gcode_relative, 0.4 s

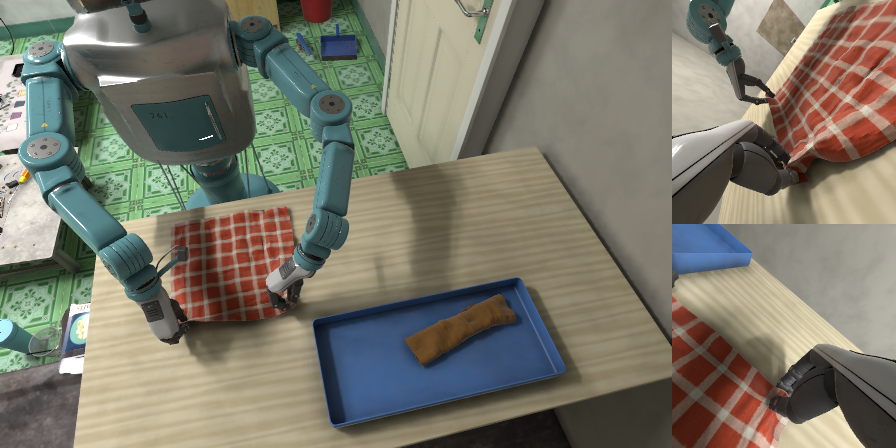R 699 -13 26, -21 8 -98, 98 3 -21, 0, tips 15 38 124, 20 51 125, 4 51 125. L 691 225 30, 21 4 -98, -20 98 -1, 1, tips 17 -41 124, 21 -61 125, 4 -53 126. Base. Camera 1053 276 877, -54 9 -84, 19 98 -2

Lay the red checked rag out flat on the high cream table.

T1 G91 G1 X3.9 Y0.5 Z1.6 A0.0 B0.0 C0.0 S36.5
T1 M100 (thumb) -0.1 -11.1 0.1
T1 M100 (index) -0.1 11.7 -1.2
T1 M100 (middle) 0.2 9.2 -0.4
T2 G91 G1 X0.3 Y4.8 Z0.3 A0.0 B0.0 C0.0 S36.3
T2 M100 (thumb) -0.4 9.9 -0.4
T2 M100 (index) -0.8 -4.5 0.1
T2 M100 (middle) 0.0 -11.1 -1.6
